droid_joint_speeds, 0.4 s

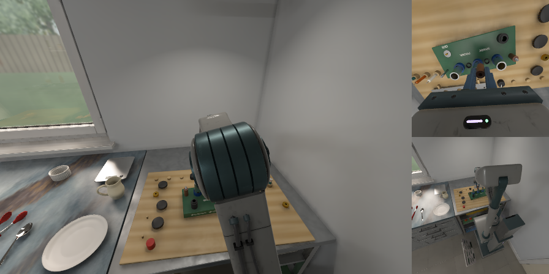R joints -43 19 -47 102 15 66 -2, 517 40 1067, 0 0 -100, 11 99 0, 19. Torso joints 500. Base. Camera 13 137 1538, 87 -13 -48, -14 -99 0

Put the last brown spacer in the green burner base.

[0.57, 0.16, -0.05, -0.19, 0.14, 0.08, -0.60, 1.00, 0.000, 0.000, 0.000, 0.000]
